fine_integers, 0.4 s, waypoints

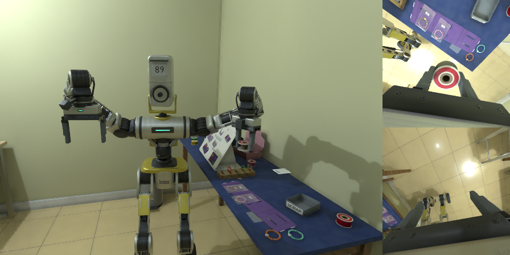R 472 -259 364, 0 0 -100, 0 -100 0, 110. L 418 340 311, 0 0 -100, 85 52 0, 54. Base. Camera 1259 37 589, -97 10 -23, 10 100 1
47246,-25932,36434,-31401,6,-74,11000,41780,34046,31111,15353,27387,40,5370,0,0,0

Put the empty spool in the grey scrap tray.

47522,-25829,36206,-31413,8,-9,11000,41937,34166,30905,15236,27464,28,5204,8176,583,1419
